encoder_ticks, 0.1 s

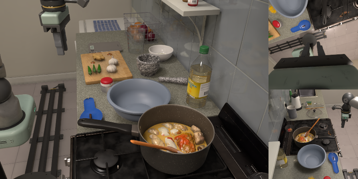R joints 40 4 1 74 1 101 -25, 362 -256 352, 2 1 -100, -23 -97 -2, 25. Torso joints 449. Camera 434 -1007 649, 18 83 -53, 98 -20 0
2507,2095,2065,2893,2060,3199,1762,25,449

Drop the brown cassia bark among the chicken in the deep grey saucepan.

2486,2064,2070,3002,2075,3111,1936,25,449
